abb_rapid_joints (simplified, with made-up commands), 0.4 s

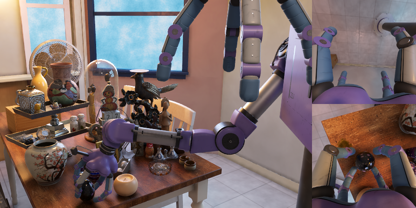R joints 32 -8 65 18 -84 140, 779 -166 47, 44 4 -90, -33 -92 -20, 79, tips 0 -49 179, 49 0 179, 0 49 179, -49 0 179. L joints 24 145 123 -65 104 -104, 329 364 593, 0 0 -100, 0 -100 0, 195, tips 0 110 179, 110 0 179, 0 -110 179, -110 0 179. Camera 393 825 666, 12 -96 -26, -99 -12 0
T_ROB_R: MoveAbsJ [32.0,-8.1,64.6,18.2,-83.8,139.7], v10, fine, tool0;
T_ROB_R: g_MoveTo 78.5;
T_ROB_R: Set_thumb [0.0,-48.9,179.1];
T_ROB_R: Set_index [49.2,0.0,179.1];
T_ROB_R: Set_middle [0.0,49.2,179.1];
T_ROB_R: Set_ring [-49.2,0.0,179.1];
T_ROB_L: MoveAbsJ [24.2,144.8,123.2,-64.6,104.3,-104.3], v10, fine, tool0;
T_ROB_L: g_MoveTo 195.4;
T_ROB_L: Set_thumb [0.0,109.8,178.8];
T_ROB_L: Set_index [109.9,0.0,178.8];
T_ROB_L: Set_middle [0.0,-109.9,178.8];
T_ROB_L: Set_ring [-109.9,0.0,178.8];

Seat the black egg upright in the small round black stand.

T_ROB_R: g_MoveTo 59.6;
T_ROB_R: Set_thumb [0.0,-38.6,179.1];
T_ROB_R: Set_index [39.4,0.0,179.1];
T_ROB_R: Set_middle [0.0,39.4,179.1];
T_ROB_R: Set_ring [-39.4,0.0,179.1];
